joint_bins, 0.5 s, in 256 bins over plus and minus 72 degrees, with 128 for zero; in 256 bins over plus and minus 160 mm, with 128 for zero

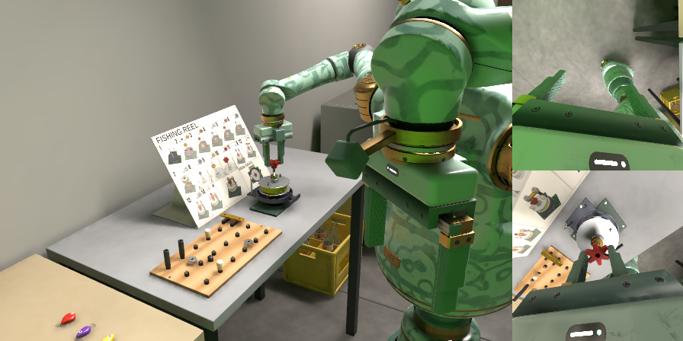R joints 77 118 -88 118 -114 86 55, 218 -560 152, 1 1 -100, -99 -17 -1, 37. L joints -3 132 18 105 164 -102 55, 390 372 401, 0 0 -100, 0 -100 0, 110. Torso joints 365. Base. Camera 639 707 670, -25 -89 -38, -96 29 -4

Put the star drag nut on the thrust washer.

127 127 127 128 127 127 129 57 128 128 128 128 128 128 128 255 128 128 128 128
